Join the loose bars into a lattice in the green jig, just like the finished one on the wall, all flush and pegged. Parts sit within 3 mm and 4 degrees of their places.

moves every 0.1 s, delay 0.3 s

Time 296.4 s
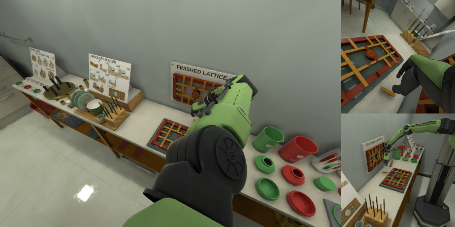C548 R543666396505600505401504511013t514527624i516566625m506544574r490540566e558569341 E435548

R500478499e500477500
R500483499e501480499
R499490499e501488499
hold
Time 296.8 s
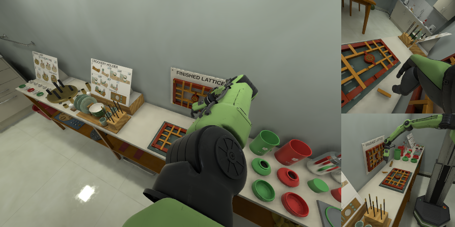C548 R543666396505600505401504511013t514527624i516566625m506544574r490540566e558569341 E435548

hold
hold
Rt500498501i500504502m500500503
Rt500487502i500515502m499501516
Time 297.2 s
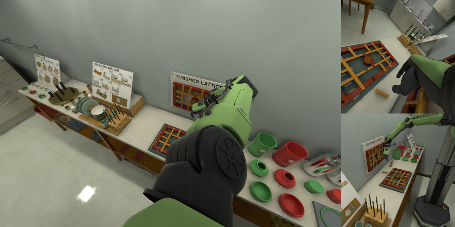C548 R543667396505600506401504512013t514527624i516566625m506544574r490540566e559570341 E435548

Rt500473502i502524502m498519539
Rt501467498i506530498m497550545
Rt501474496i504522497m500555532
Ri506514497m502538512
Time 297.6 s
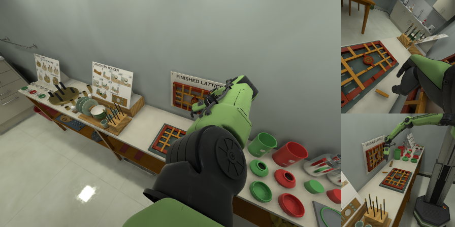C548 R543667396505600506401504512019t514523625i515573627m506543580r490540566e559570341 E435548

Rm503520500
hold
hold
hold
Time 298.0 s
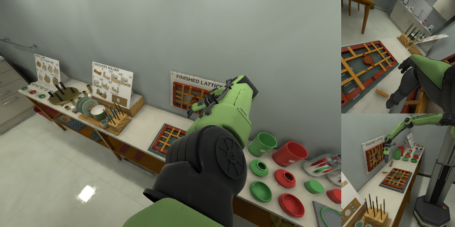C548 R543667396505600506401504512096t515490624i521604625m505597627r490540566e559570341 E435548

hold
Rt500514501i500492501m500491500
Rt500517501i500488501m500487500
Rt500515501i500487500m500487500
Rt500513500i500489500m500488500
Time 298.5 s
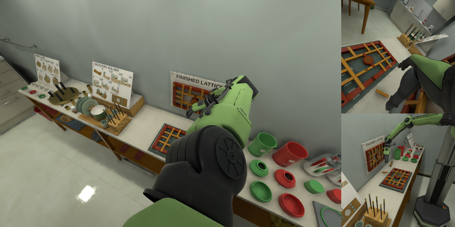C548 R543667396505600506401504512096t515488623i524606624m507606625r490540566e559570341 E435548

Rt500514500i500488500m500488500
Rt500513500i500487500m500488500
Rt500511500i500488500m500488500
Rt500509500i500488500m500488500
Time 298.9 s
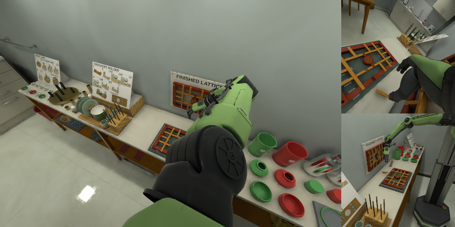C548 R543667396505600506401504512065t515509624i524589625m507589625r490540566e559570341 E435548

Rt500508500i500488500m500488500
Rt500499500i500499500m500499500
Rt500507498i500496499m500497499r500500499
Rt500501500i500499500m500499500r500500501
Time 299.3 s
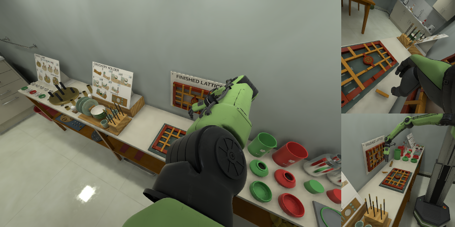C548 R543667396505600506401504512035t515523624i524572625m507573625r490540566e559570341 E435548

Rt500506499i500495499m500495499r500500499
Rt501511497i499493498m499493498r500500497
Rt500499500i500501500m500501500r499500500
Rt500503499i500499500m500499500r499500500
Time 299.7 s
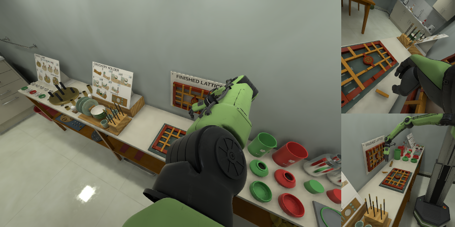C548 R543667396505600506401504512026t515527624i524568625m507569625r490540566e559570341 E435548

Rt499495502i501502501m500501501r500500502
Rt500501500i500499500m500498500
Rt501509498i499496499m500495499r500500498
Rt500501500i500501500m500500501r500500501
Rt500505499i500498500m500498500r500500499
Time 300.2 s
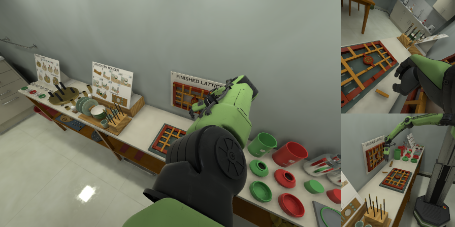C548 R543667396505600506401504512020t515530623i524565625m506566624r490540565e559570341 E435548

Rt499492502i501502501m500503501r500500502
hold
Ri500502501
hold
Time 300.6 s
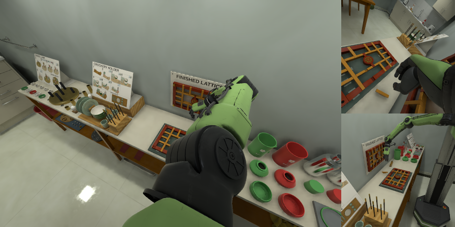C548 R543667396505600506401504512014t516535622i523564624m506564625r490540565e559570341 E435548

R494502503501502500500
R484505509503507500500
R469508517506512501500
R455508525510518502500
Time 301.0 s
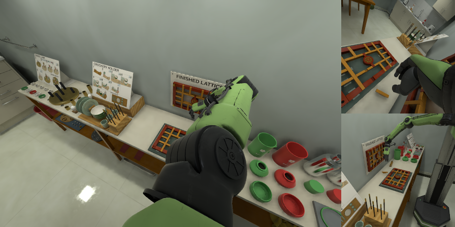C548 R543667396505600506401504512023t515528624i524566626m506566625r490540566e559570341 E435548

R446505529511522504500
R444498529512524506500
R445491529512525507500
R449484529513525508500
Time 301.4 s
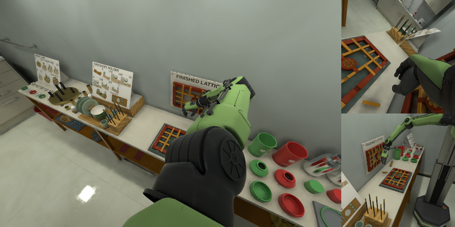C548 R528670404505599515405500532023t515528624i524566626m506566625r490540566e557571341 E435548

R453478529513526509500
R458474528512526510500
R463471527511525511500
R467469526509525510500
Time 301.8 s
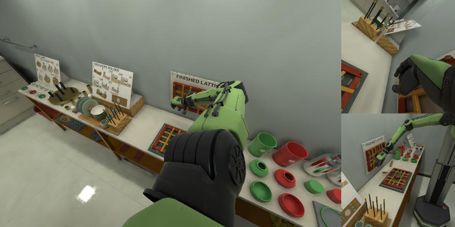C548 R506666417504595530424483562023t515528624i524566626m506566625r490540566e555575342 E435548

R472469524508526510500
R476469521505527509500
R481470517503527509500
R486470513500528508500
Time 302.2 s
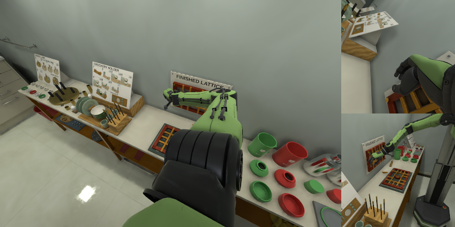C548 R492653428504591542455464582023t515528624i524566626m506566625r490540566e550584342 E435548

R491472507498528507500
R495474501496527507500
R500476496495527507500
R504478492494527507500
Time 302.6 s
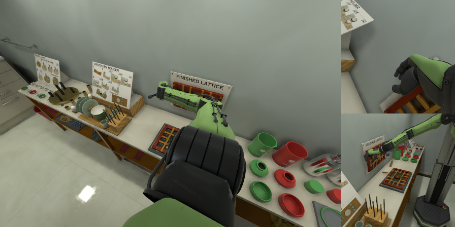C548 R485642434509591541495459591023t515528624i524566626m506566625r490540566e538594342 E435548

R506481488493527506500
R509482485492527506500
R511485484493528505500
R514488483493528505500
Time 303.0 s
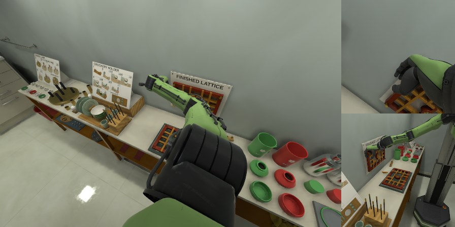C548 R484633432513595529535468588023t515528624i524566626m506566625r490540566e525596344 E435548

R517491484494528504500
R520495485495528503500
R523501486495528502500
R526507488496529502500
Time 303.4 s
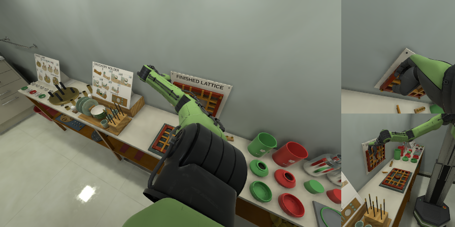C548 R489627424514598513570481569023t515528624i524566626m506566625r490540566e517594346 E435548

R530516491497529501500
R536526494499528499500
R541535495500526498500
R545541493501524498500
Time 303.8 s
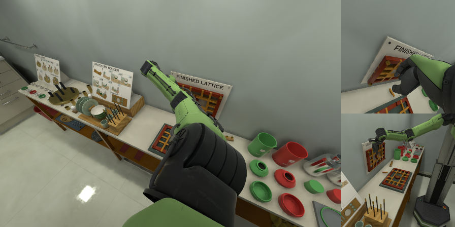C548 R499628419513599501593488536023t515528624i524566626m506566625r490540566e512591348 E435548

R539537492501519498500
R527526492501512498500
R514513495501506498500
R505504497
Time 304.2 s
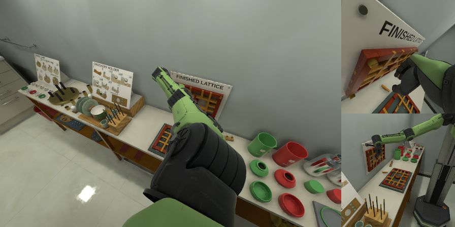C548 R516644416514599496599486500023t515528624i524566626m506566625r490540566e509590348 E435548

hold
R500500500
hold
hold
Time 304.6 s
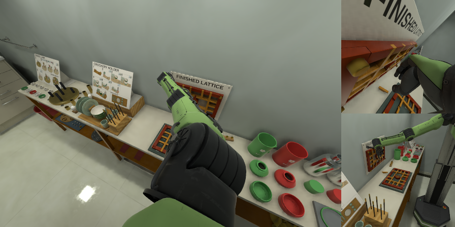C548 R522649415516599496598484492023t515528624i524566626m506566625r490540566e508590349 E435548

B496500500
B484500500
B468500500
B455500500
B451500499
B456500499
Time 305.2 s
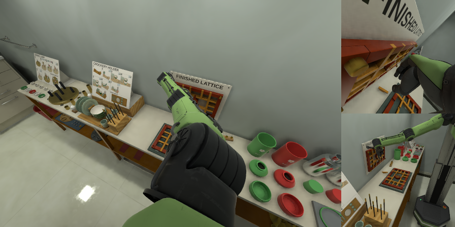C549 R522649414516599496598483492023t515528624i524566626m506566625r490540566e510590348 E435548

B469500500
B486500501
hold
hold
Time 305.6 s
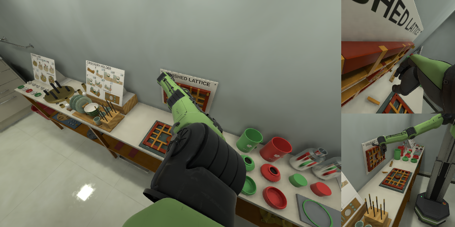C548 R521649415515599496598484492023t515528624i524566626m506566625r490540566e506590349 E435548

hold
hold
hold
hold
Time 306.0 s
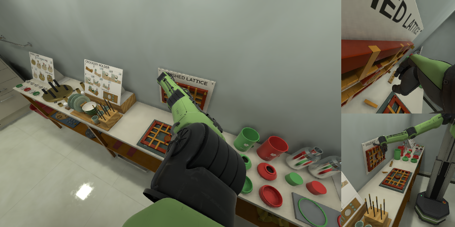C549 R522649415516599496598484492023t515528624i524566626m506566625r490540566e509590348 E435548

hold
hold
R500502500
R501507499e500508500
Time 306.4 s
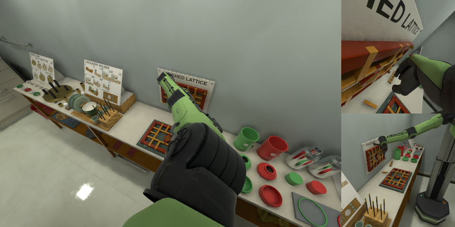C548 R521649415516599496598484492023t515528624i524566626m506566625r490540566e507590349 E435548

R500513499e500515500
R499519500e500520500
R500523501e500521500
R500527500e499523500
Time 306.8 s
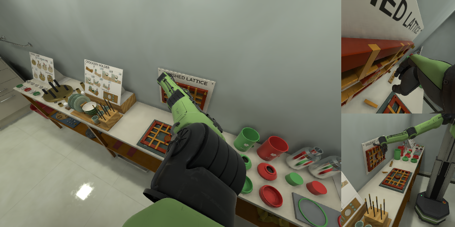C548 R522649415516599496598484492023t515528624i524566626m506566625r490540566e508590349 E435548

R500527500e499524499
R500525500e499523500
R499523500e500523500
R499524500e500523500
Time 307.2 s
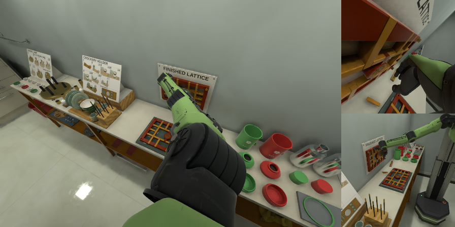C548 R522650414516599496598484492023t515528624i524566626m506566625r490540566e508590348 E435548

R500524501e500523500
R500523501e500523500
R500522500e500523500
R499523500e500523500
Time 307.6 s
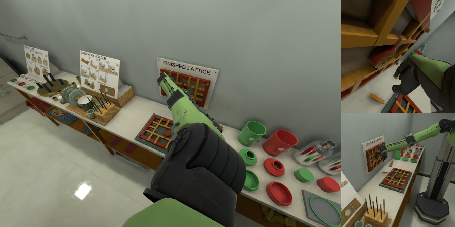C548 R522651414516599496598484492023t515528624i524566626m506566625r490540566e508590348 E435548

R500523500e500523500
R500523500e500523500
R500522500e500522500
R500523500e500523500
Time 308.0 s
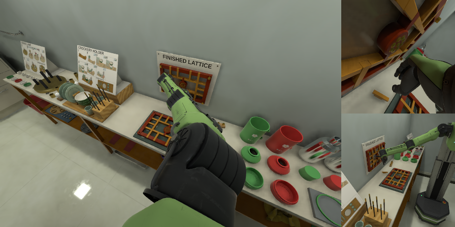C548 R522651415516599496598484492023t515528624i524566626m506566625r490540566e508590348 E435548

R499523501e500523500
R499523501e500523500
R499521500e500522500
R500516500e501521501
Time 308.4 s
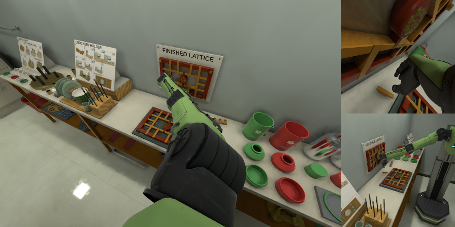C548 R522650414516599496598484492023t515528624i524566626m506566625r490540566e508590348 E435548

R500510500e501514501
hold
hold
hold
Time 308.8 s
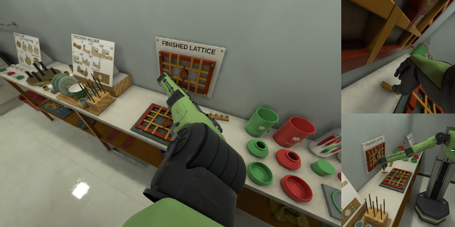C548 R521649415516599496598484492023t515528624i524566626m506566625r490540566e508590348 E435548

hold
R500501500
R500501500
R501506499
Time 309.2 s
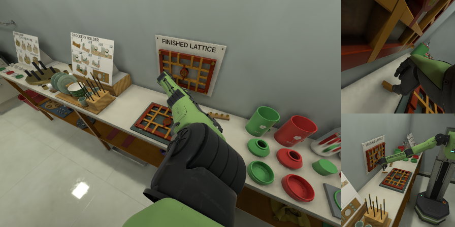C548 R521649415516599496598484492023t515528624i524566626m506566625r490540566e508590349 E435548

R501512499500499501500
R501516500501499502500
R500517500
R500516499502500502500
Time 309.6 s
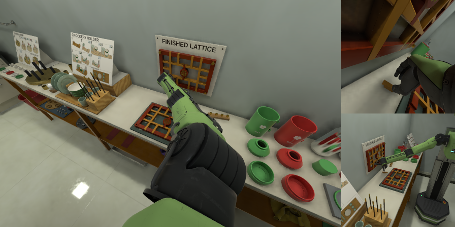C548 R522651414516599496598484492023t515528624i524566626m506566625r490540566e508590348 E435548

R500513499
R500508500501500501500
R500504500
R500502500
